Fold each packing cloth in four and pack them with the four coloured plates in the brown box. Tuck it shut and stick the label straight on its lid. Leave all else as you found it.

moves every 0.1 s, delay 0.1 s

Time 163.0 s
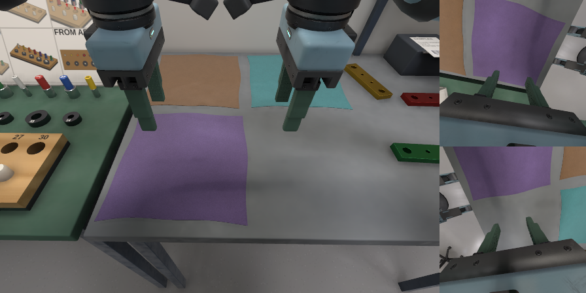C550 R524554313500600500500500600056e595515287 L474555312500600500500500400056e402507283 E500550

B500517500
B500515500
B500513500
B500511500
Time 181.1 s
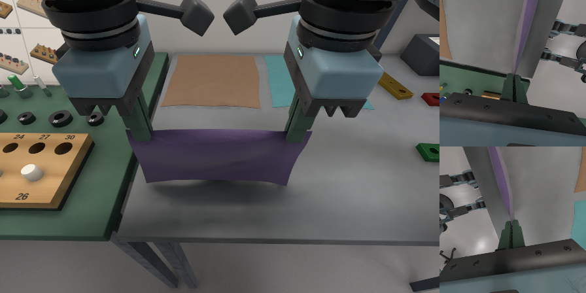C550 R524553300500600500501500600003e599514285 L474555300500600500499500400003e399506280 E500550

R501516507496500500500 L501516507496500500500
R501516509493500500500 L501516510493500500500
R500515512491500500500 L500515512491500500500
R500514513491500500500 L500514513491500500500
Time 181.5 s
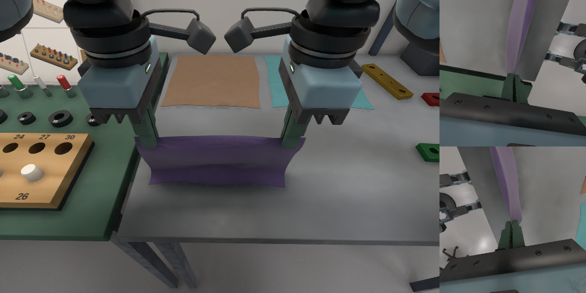C550 R525560303500600493501507600003e598520288 L474562304500600493499493400003e401511284 E500550

R500513513492500500500 L500513513492500500500
R500513513493500500500 L500512513493500500500
R500513513493500500500 L500512514493500500500e510507507
R500513514493500500500 L500512514492500500500
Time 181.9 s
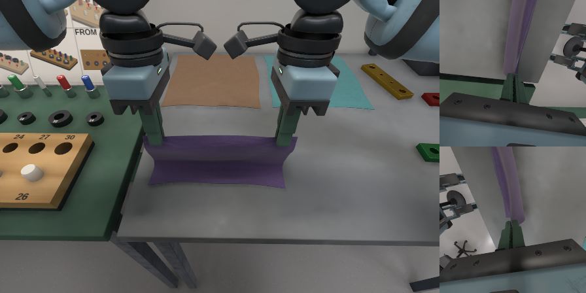C550 R525565309500598481501519598003e596523290 L474567309500598482499482402003e403515286 E500550

R501512514492500500500 L500512514492500500500
R501512514492500500500 L500512514493500500500
R500511515493500500500 L500511514493500500500
R500511515494500500500e488506505 L500511515493500500500
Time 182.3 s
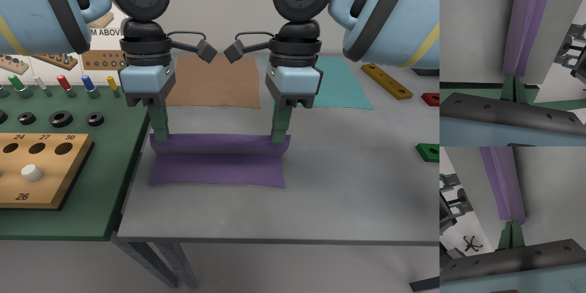C550 R525571315500595470500530595003e591528292 L474573315500595470499470405003e408520290 E500550

R500511515494500500500e485505506 L500510515493500500500
R501510515494500500500 L500510515494500500500
R501510515494500500500 L501510516494500500500
R501511515494500499500e482503505 L500511516494500500500
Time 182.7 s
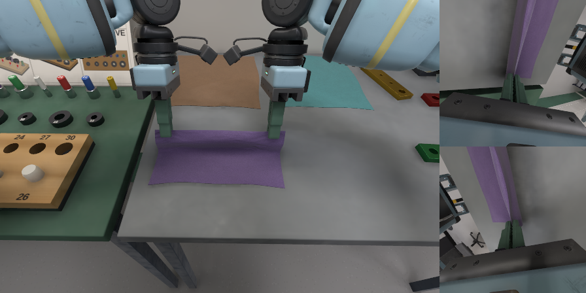C550 R525576321499592460500540592003e585531295 L474577322500592460499460408003e415525293 E500550

R501509516494500499500e480498504 L500509515494500500500
R500507515495500500500e480500504 L500508514495500501500
R500506511497500500500 L500505511497500501500
R500505507498500500500 L500504507498500500500
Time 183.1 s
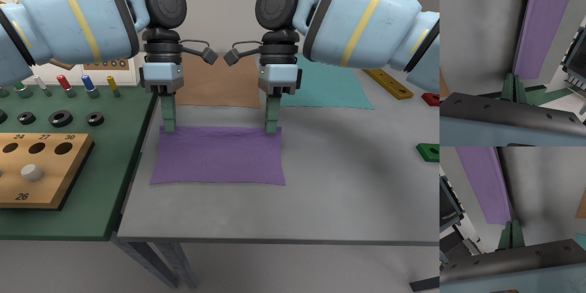C550 R525579328500588452500548588003e577532297 L474581328500588452499452412003e424530296 E500550

L500502503499500500500
hold
L500500500
R501500500
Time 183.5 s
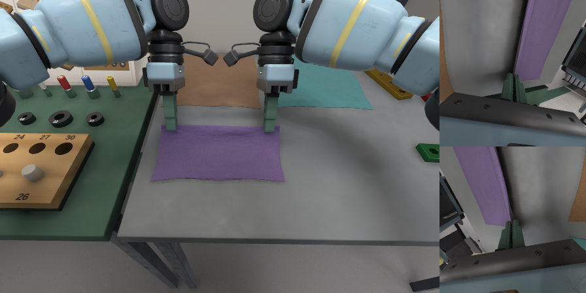C550 R525581330499587450500550587003e574533297 L474582330500587450500450413003e427531296 E500550

hold
hold
R500500500500500500521 L500500500500500500521
hold
hold
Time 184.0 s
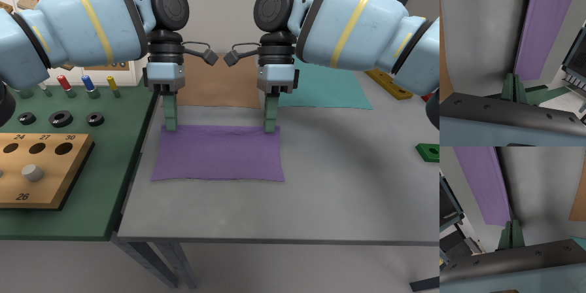C550 R525581330499587450500550587007e574533297 L474582330500587450500450413004e427531296 E500550

hold
hold
hold
R500498508501500500500 L500498507501500500500
R500496515503500500506 L500495514503500500506
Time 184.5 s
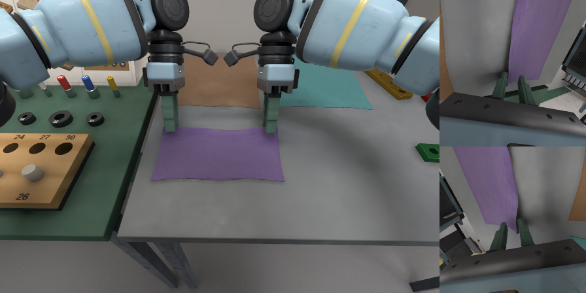C550 R525581330499587450500550587024e573533297 L474582330500587450500450413024e428531296 E500550

R500489515508500500500 L500489515508500500500
R500482511513500500514 L500483511513500500510
R500476506517500499500 L500477506517500500500e480473493
R499477501517502500504 L500477502517502499505e476475491
